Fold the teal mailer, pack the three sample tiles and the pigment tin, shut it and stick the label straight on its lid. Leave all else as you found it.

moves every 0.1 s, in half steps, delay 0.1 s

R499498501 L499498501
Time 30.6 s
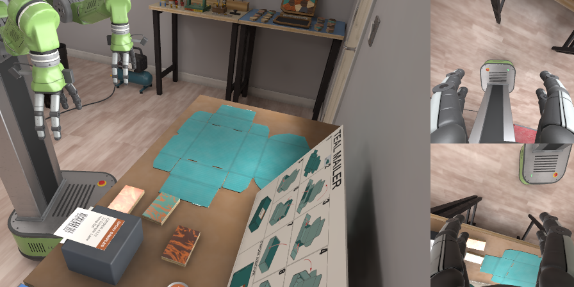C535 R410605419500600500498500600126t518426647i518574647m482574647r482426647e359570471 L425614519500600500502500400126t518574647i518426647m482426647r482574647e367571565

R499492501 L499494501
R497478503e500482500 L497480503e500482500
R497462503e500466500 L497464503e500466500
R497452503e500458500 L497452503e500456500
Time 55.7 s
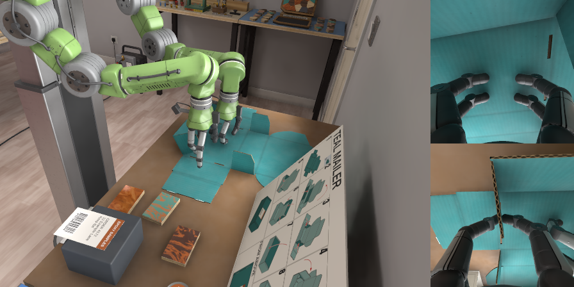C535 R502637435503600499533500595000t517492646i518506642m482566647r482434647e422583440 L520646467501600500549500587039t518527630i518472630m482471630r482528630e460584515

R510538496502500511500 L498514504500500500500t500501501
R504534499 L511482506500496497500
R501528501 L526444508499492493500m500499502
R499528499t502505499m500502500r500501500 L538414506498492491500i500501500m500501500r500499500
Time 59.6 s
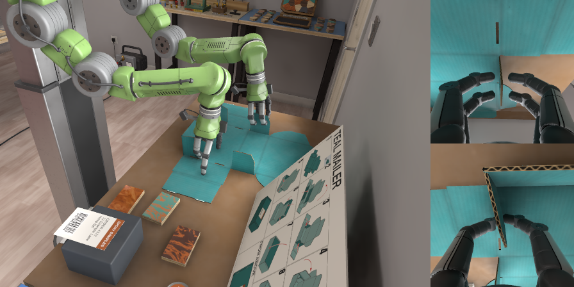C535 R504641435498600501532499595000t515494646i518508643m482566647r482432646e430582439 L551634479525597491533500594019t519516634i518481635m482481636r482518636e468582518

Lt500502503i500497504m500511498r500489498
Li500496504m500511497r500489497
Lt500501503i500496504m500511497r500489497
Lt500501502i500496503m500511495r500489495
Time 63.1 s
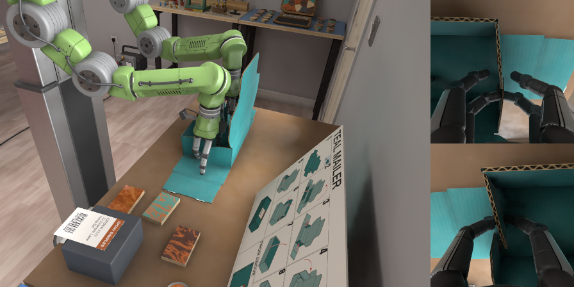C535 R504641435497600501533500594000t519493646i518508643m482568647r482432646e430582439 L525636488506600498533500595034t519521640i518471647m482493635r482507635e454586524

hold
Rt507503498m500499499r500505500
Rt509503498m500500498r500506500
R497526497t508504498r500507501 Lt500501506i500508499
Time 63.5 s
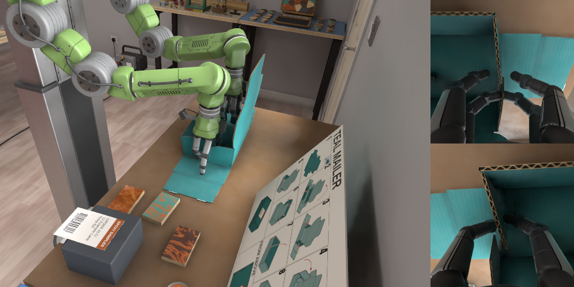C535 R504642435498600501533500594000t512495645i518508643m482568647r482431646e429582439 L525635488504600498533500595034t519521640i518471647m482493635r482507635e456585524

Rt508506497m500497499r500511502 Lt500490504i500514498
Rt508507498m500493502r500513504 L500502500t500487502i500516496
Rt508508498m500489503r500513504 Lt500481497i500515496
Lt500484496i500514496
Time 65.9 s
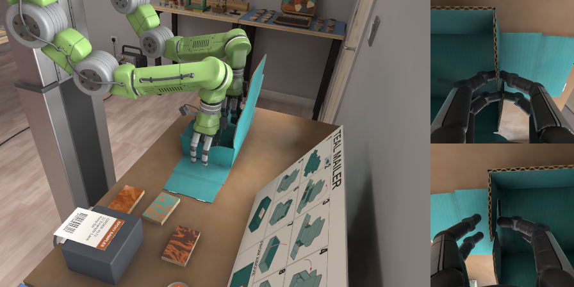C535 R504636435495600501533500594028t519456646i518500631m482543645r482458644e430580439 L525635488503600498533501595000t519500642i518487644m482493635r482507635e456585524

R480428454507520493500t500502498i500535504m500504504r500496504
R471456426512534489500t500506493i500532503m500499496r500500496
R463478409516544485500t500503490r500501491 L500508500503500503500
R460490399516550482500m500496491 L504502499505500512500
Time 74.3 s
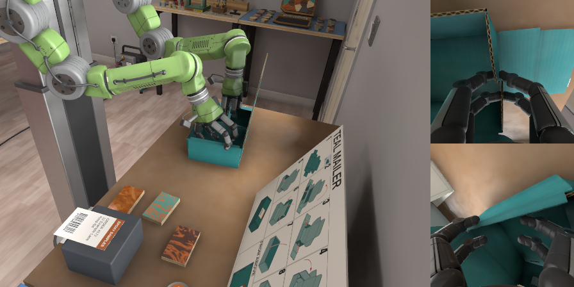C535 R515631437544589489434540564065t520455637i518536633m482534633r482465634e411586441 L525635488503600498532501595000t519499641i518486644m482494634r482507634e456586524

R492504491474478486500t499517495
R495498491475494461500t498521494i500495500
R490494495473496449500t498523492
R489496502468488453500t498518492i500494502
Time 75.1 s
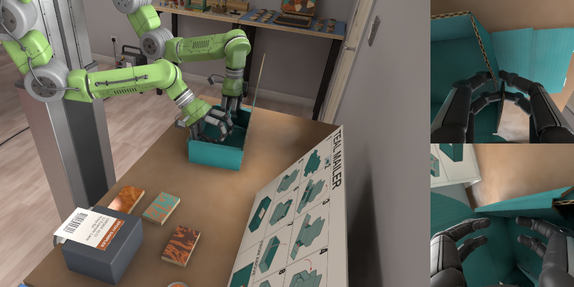C535 R515629437568568472441573534041t518472631i518529633m482534633r482465634e397588439 L525635488503600498532501595000t519499641i518486645m482493635r482507635e456586524

R499532496t501495502i500505502
R496530496497498500500i500507502
R495526494i500508502
R493522493i500510502
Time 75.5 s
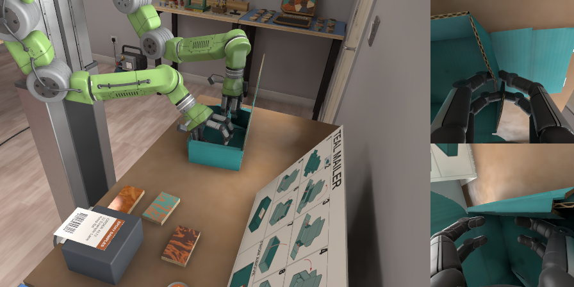C535 R515634438567568472439573532046t519466634i518528633m482534633r482465634e398588439 L525635488503600498532501595000t520499641i518486645m482493635r482507635e456586524

Ri500510502
R496506496501500499500i500511503
R496486501507504496500i500512503
R494466505517512492500i500512503
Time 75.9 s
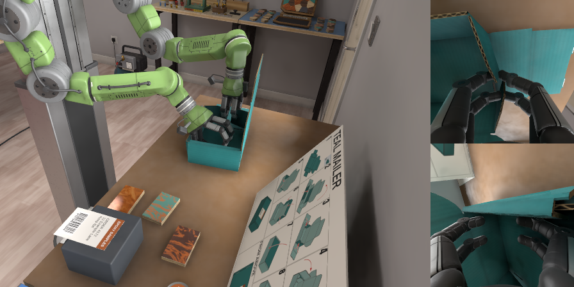C535 R515635438568569473440573533050t519466634i518532633m482534633r482465634e398589439 L525635488503600498532501595000t520499641i518486645m482493635r482507635e456586524

R492462497539530486500
R488470487562548482500
R485486481573558480500i500501499
R486500478573566482500i500499499
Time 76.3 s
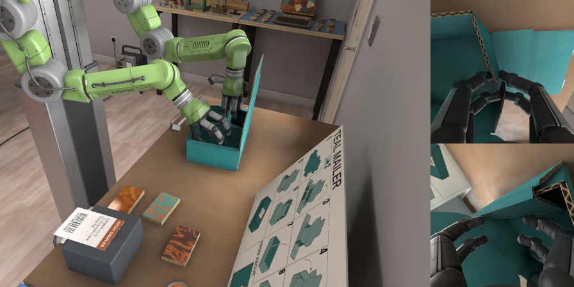C535 R514628437569570479461560570060t519466634i518541636m482534633r482465634e395588439 L525635488503600498532501595000t519499641i518486645m482493635r482507635e456586524

R483518478574574492500i500497499
R481534479575578502500i500495499
R477556483565570522500t500501503i500495499
R474574489555554537500i500496499
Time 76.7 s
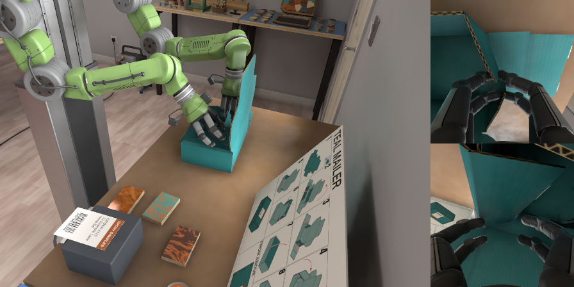C535 R514624434564575481509517598055t518468629i518538634m482534633r482465634e397588440 L525636488502600498533501594000t520499641i518485645m482491637r482507636e456586523

R472578493537532532500t500497507i500497500
R469580498522514518500t501495509
R501500499499498496500t501493511i500499500 L502502496500500500500
Rt500492511i500499500
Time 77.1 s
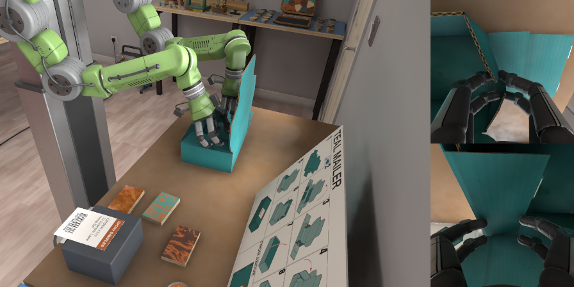C535 R514625433548586482525506597048t518471628i518535634m482534633r482465634e408587441 L525636488503600498533501594000t520499641i518485645m482491636r482507636e456586524

Rt501491508
hold
Rt501493504
Rt501492504
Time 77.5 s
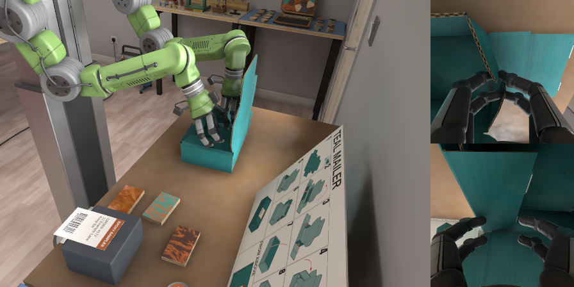C535 R514623433552584481524507597051t519468635i518535634m482534633r482465634e407587441 L525636488503600498533501594000t520499641i518485645m482491636r482507635e456586524

R499516496t501492503
hold
Rt500492502 L501502501500500497500
L501504501499500490500
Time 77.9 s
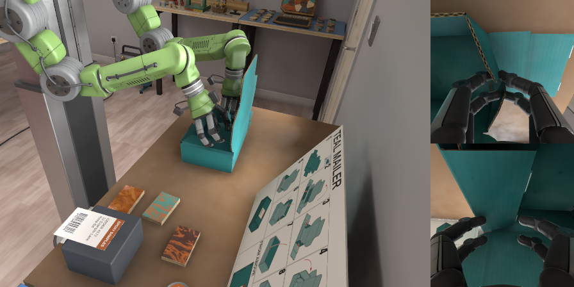C535 R514623433552583482525506597052t519467635i518535634m482534633r482465634e407587441 L525636488503600497533502594000t520499641i518485645m482491636r482507636e456586524

R499514496 L500508500498500486500
R499508496 L500510500497500484500
R499494496t500493502 L500510500496498487500
R499474496
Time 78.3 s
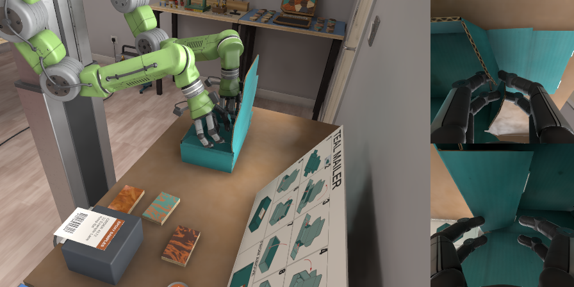C535 R514623432552584482525506597055t519464635i518535634m482534633r482465634e407587441 L525636487513599495533501594000t520499641i518485645m482491636r482507635e451588526

R499462496506498503500
R493468493518496511500t500503499
R491476490526494517500t500506498
R488480489529494520500
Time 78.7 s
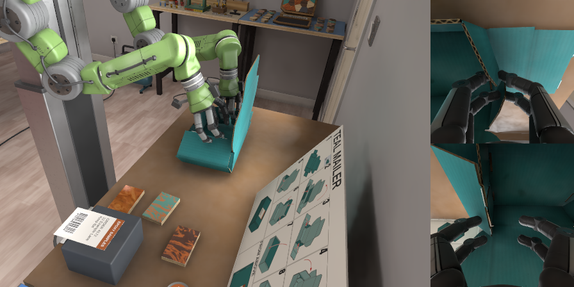C535 R513617431548587490523498597058t519461636i518535634m482534633r482465634e409586440 L525636487514599494533501594000t519499641i518485645m482491636r482507635e450588526

R488482489532494520500
R486484488532496520500
R487484485530496521500
R487486485530494521500
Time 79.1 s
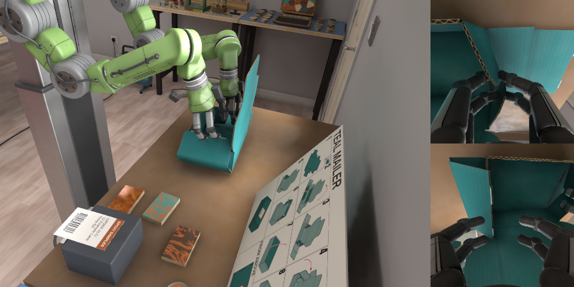C535 R509613429535593512521479596054t519465634i518534634m482534633r482465634e417583438 L525636487514599494533501594000t519499641i518485645m482491636r482507635e450588526

R484488474529494520500
R478490455526496520500
R471496435523498520500
R466504418519498521500
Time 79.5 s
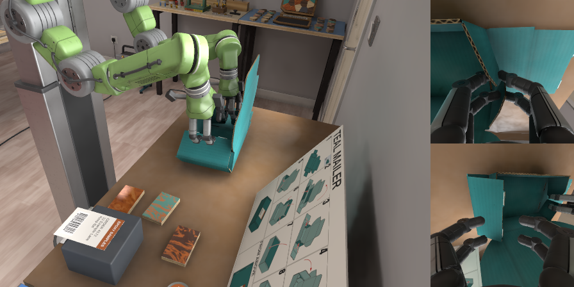C535 R505610422521592533522463590054t519465634i518534634m482534633r482465634e425578432 L525636487514599494533501594000t519499641i518485645m482491636r482507635e450588526

R470506425515498516500
R485504460
R495502491500500503500
hold
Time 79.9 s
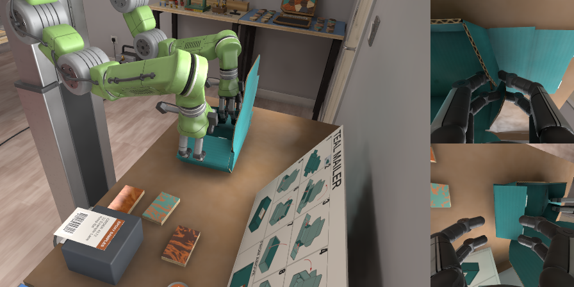C535 R500611410512590542524457587054t519465634i518534634m482534633r482465634e429573424 L525636487514599494533501595000t519499641i518485645m482491636r482507635e450588527

hold
hold
hold
R501500501
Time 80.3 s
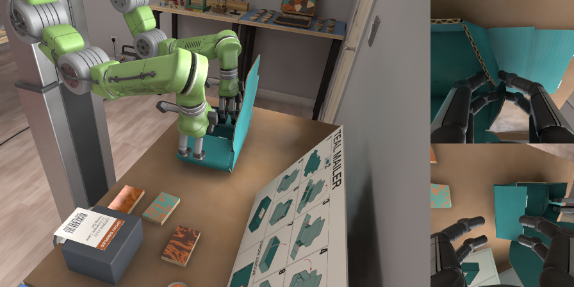C535 R500611410512591541524458587054t519465634i518534634m482534633r482465634e429573424 L525636487514599494533501594000t519499641i518485645m482491636r482507635e450588526

hold
R501500501
hold
hold
R500528508 L500510503
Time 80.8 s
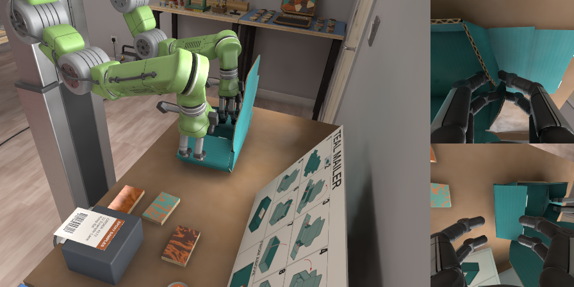C535 R500611410512591541524458587054t519465634i518534634m482534633r482465634e429573424 L525636487514599494533501594000t519499641i518485645m482491636r482507635e450588526

R501556516503502500500 L500512503
R503564524507502499500
R506560527509502498500
R510554534
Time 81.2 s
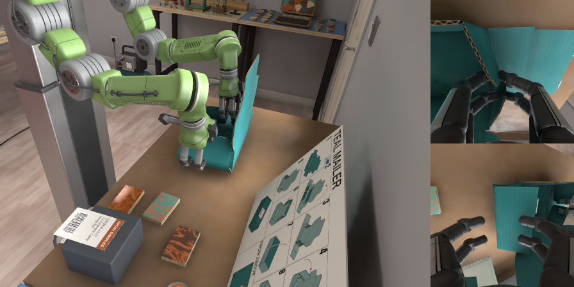C535 R501622414512589544525455586054t519465634i518534634m482534633r482465634e428578426 L525636487514599494533501594000t519499641i518485645m482491636r482507635e450588527

R512544540
R513520545
R512500546
R512492546
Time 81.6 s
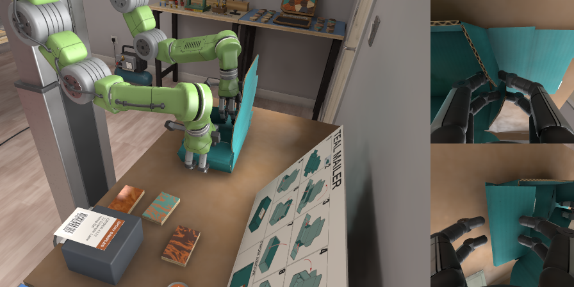C535 R503629422513588545525453585053t519465634i518534633m482534633r482465634e427581428 L525636487514599494533501594000t519498641i518485645m482491636r482507635e450588527

R513494545
R516498539497500500500
R521500532490500498500
R527502518472500487500
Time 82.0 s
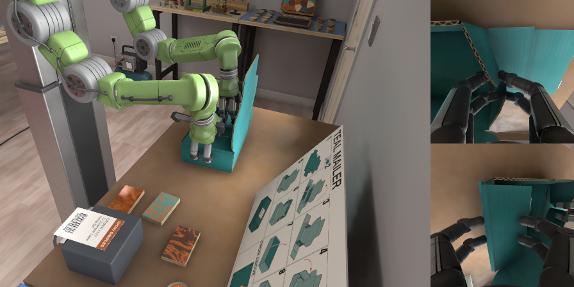C535 R506628431513589543525455586054t519465634i518534634m482534633r482465634e427582431 L525636487514599494533501594000t519498641i518485645m482491636r482507635e450588527

R528502504456502475500t499501499
R524498500445506460500r500501500
R520496498442506450500
R514494501442500448500t500501500
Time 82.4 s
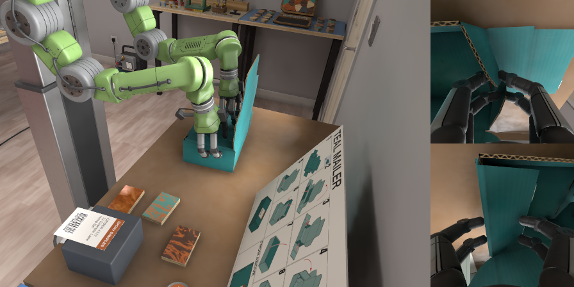C535 R513629431533594512521481596053t518465633i518534634m482534633r482465634e420585437 L526636487514599494533501595000t519498641i518485645m482491636r482507635e450588527

R508496503443490449500
R503500506445472460500
R498508507444458477500
R496514504448450496500
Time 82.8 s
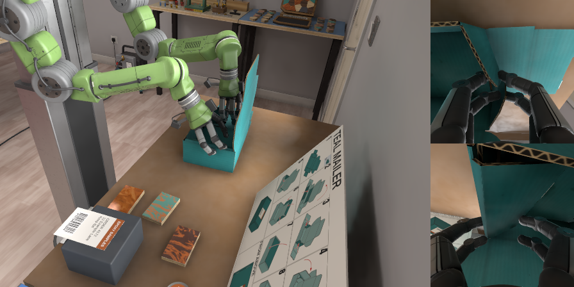C535 R515628431561577484506516599053t518465634i518535634m482534633r482466634e402589441 L526636487514599494533501595000t519498641i518485645m482491636r482507635e450588526

R491516502454446515500t501501500
R490516498460442531500
R490512495465440542500t501501501
R490508492472442544500
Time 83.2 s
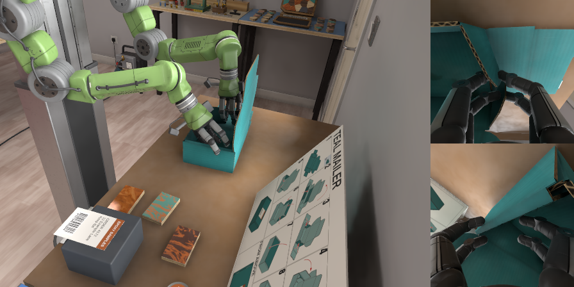C535 R513631431558580484463544582053t519466634i518535634m482534633r482466634e399588441 L526636487514599494533501595000t519498641i518485645m482491636r482507635e450588526

R493504493478448541500
R493504493479456530500
R493504493481462517500
R495502494487478509500t499500500
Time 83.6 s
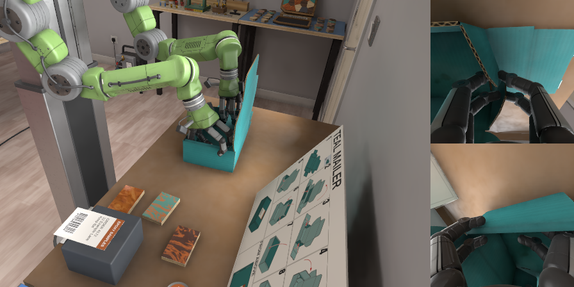C535 R511633430542590487427542554053t519466634i518535634m482534633r482466634e409586440 L526636487514599494533501595000t519498641i518485645m482491636r482507635e450588527

R497500497496492504500i500498499
hold
Rt499501499
R496500498497498497500 L499508501
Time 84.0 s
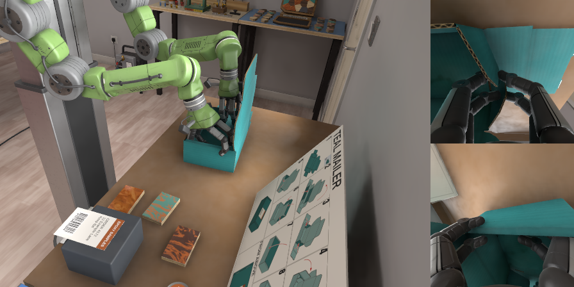C535 R511633429540590487423542549054t519465634i518534634m482534633r482466634e410586440 L525637487514599494533501594000t519498641i518485645m482491636r482508635e450588527

R502494496493502477500
R507486493487506455500t500502499
R503482497481502447500
R493486504478496452500
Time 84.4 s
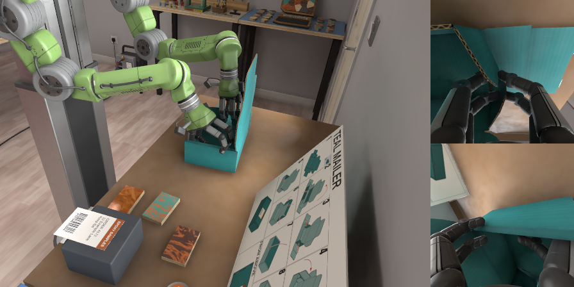C535 R513631428557579479436559549054t518466634i518536634m482534633r482466634e402587441 L525637487514599494533501594000t520498641i518485645m482491636r482507635e450588527

R492494510476486476500
R499506511474482502500t500499501i500497500 L497510503501500499500
R502518509481488506500 L498510504499500493500
R501524504 L498508504498500489500
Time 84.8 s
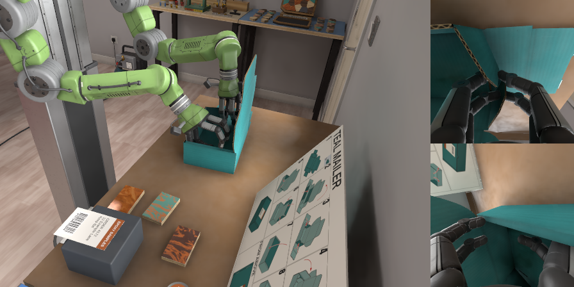C535 R513630430568568473439573532053t518466634i518534634m482534633r482466634e393588440 L525637487515599494533501594000t520498641i518485645m482491636r482507635e450588526

R499528501i500499500 L497506503499500490500
R497534500501500501500t500502500 L497506503
R496532498
R496532498t500506501i500501500
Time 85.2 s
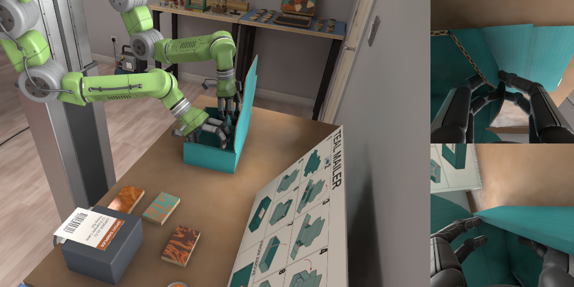C535 R513633430569566472440575529056t518460632i518532633m482534633r482466634e394589440 L525636487520598492533500594000t520498641i518485645m482490637r482506635e446589528

Rt500508502i500502500
Rt500509502
Rt500510503i500503501
Rt500511503
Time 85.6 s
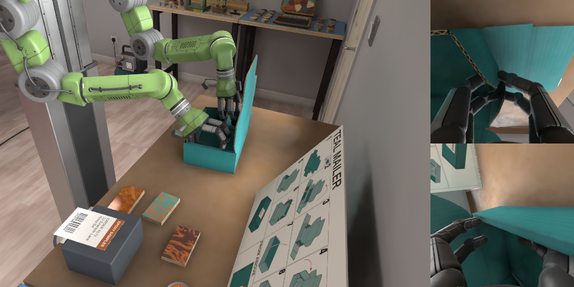C535 R513633430569566471441575529057t518460632i518533633m482534633r482466634e394589440 L525636487520598492533500594000t520498641i518485645m482490637r482506635e447589528

Rt501512503
Rt501513502
R501514501511504503500t500514502i500502500 L500508500
R506494503521508502500i500502500 L499508496
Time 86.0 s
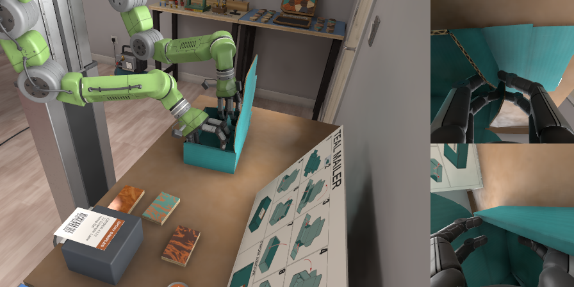C535 R513632430570565471441576528056t519462634i518534634m482534633r482466634e393589439 L525636487520598492533500594000t520498641i518485645m482490637r482506635e447589528

R504482496541524495500t500514501
R496480487564542488500t500511499
R487490480577556484500i500499500
R483502478579566483500t500504498
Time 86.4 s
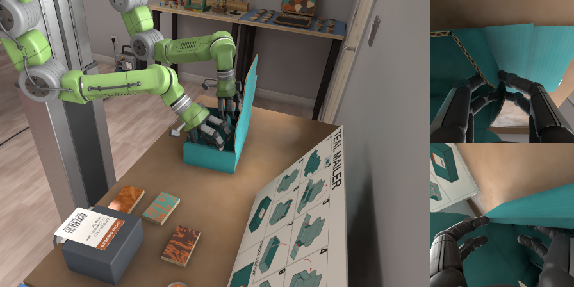C535 R513628429569569478456564563047t519473636i518536634m482534633r482466634e393588440 L525637487520598493533500594000t519498641i518485645m482491636r482507635e446589528

R487510480578574488500t500497498
R491512484577578498500t500491499
R493518490566572513500
R495526494551558529500t500494500
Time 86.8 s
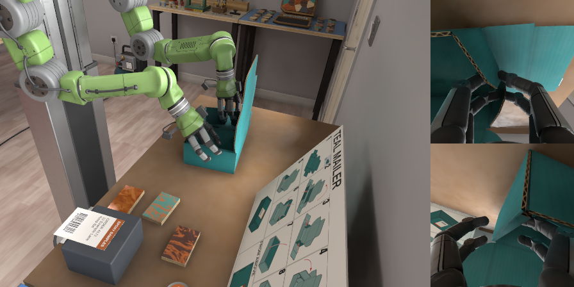C535 R510631425562577483505517598049t519470634i518535634m482534633r482466634e394589441 L525637487521598493533500594000t519498641i518485645m482491636r482507635e446589528

R496522498533534527500
R497510500513514515500
hold
R500500500
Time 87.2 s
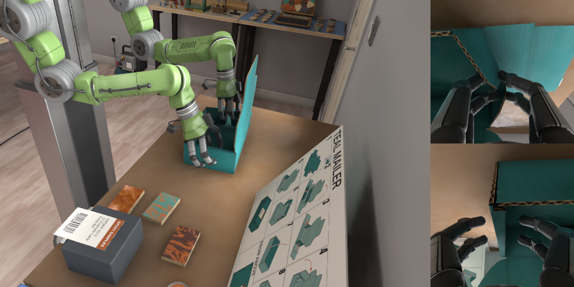C535 R509635425547588487526500597053t519466634i518535634m482534633r482466634e404589441 L525637487521598493533500594000t519498641i518485645m482491636r482507635e446589528

Rt500501499i500499499m500499499r500501499 Lt500489493i500516494m500511494r500491495
Rt500505497i500495496m500495497r500505497 L497504500t500495497i500507498m500505498r500496498
L497500500t500501500i500500501m500500501r500500501
Ri500496498m500495498r500504498 Lt500501500i500499500m500499500r500501500
